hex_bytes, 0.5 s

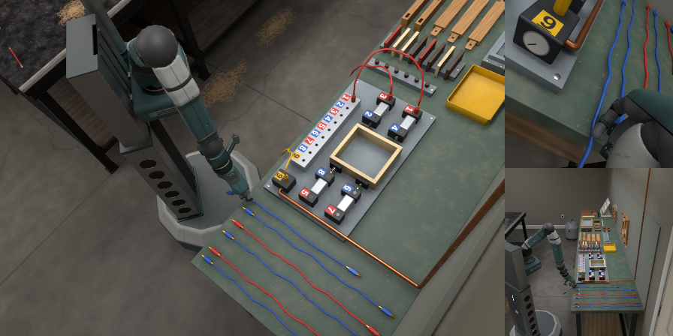R -249 1266 615, -12 98 18, 55 22 -80, 36, tips 15 11 113, 15 81 113, 6 43 74. Base. Camera 2100, -14 87 48, 99 16 0

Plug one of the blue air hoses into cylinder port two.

8008008008008008009F38008008007FA80E809800800800800800800
